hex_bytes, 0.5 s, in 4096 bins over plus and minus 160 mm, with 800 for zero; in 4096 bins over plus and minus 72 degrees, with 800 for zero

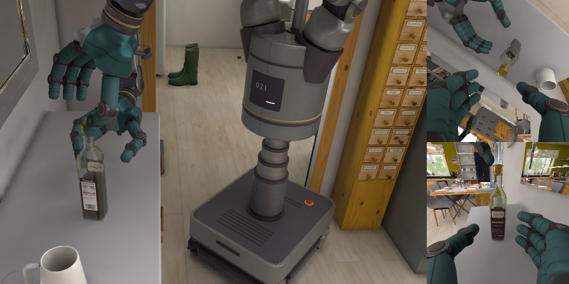R -273 664 1035, -6 20 -98, -100 0 6, 101, tips 0 -66 232, 37 63 235, 0 63 235, -37 63 235. L -290 461 915, -44 90 3, 57 31 -76, 101, tips 0 66 232, 37 -63 235, 0 -63 235, -37 -63 235. Camera 1649, 3 51 86, 100 -7 0

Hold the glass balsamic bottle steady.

7F67F38188047FC80E7F18008008008008008008008008008008008008007F68197FE7FD8137F5800800800800800800800800800800800800
